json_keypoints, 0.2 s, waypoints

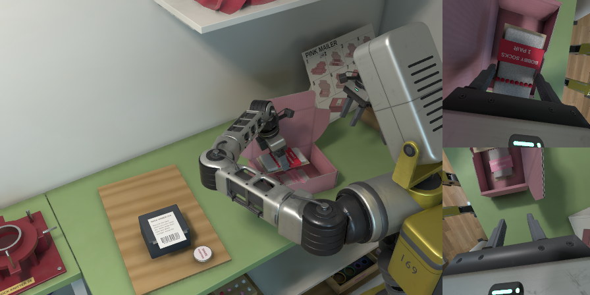R 539 -216 188, 0 31 -95, 100 0 0, 44. L 511 56 130, -2 -32 -95, -100 3 1, 83. Base. Camera -439 636 1060, 72 -29 -63, -39 -92 -2
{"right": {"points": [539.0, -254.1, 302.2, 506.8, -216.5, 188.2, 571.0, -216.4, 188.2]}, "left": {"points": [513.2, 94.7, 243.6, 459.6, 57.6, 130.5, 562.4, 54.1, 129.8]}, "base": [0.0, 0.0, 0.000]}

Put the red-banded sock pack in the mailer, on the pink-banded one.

{"right": {"points": [538.9, -254.3, 302.0, 506.7, -216.6, 188.1, 570.9, -216.5, 188.1]}, "left": {"points": [514.6, 61.5, 218.4, 466.9, 23.6, 105.0, 560.0, 20.7, 105.1]}, "base": [0.0, 0.1, 0.000]}
